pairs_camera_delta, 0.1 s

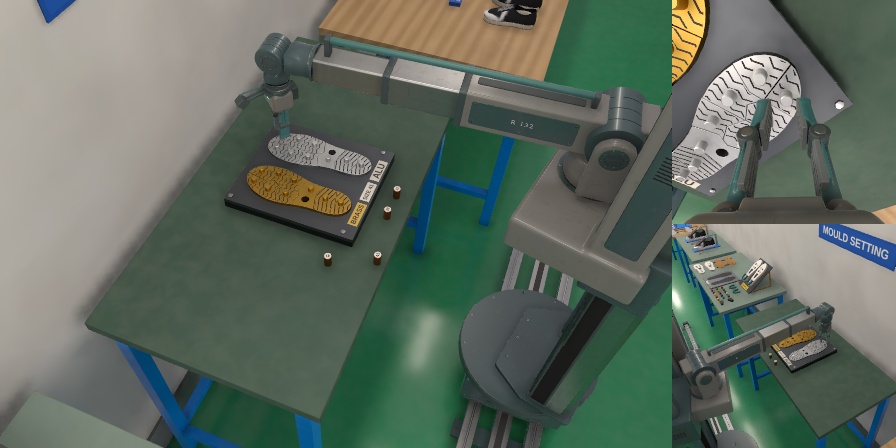R -138 -244 1557, 1 61 79, -44 -71 55, 24. Base. Camera 2009, -1 -61 -79

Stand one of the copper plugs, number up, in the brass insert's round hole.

position x=+15 y=+15 z=-54 grip=+13 | base forward=+0 left=+0 turn_left=+0.0
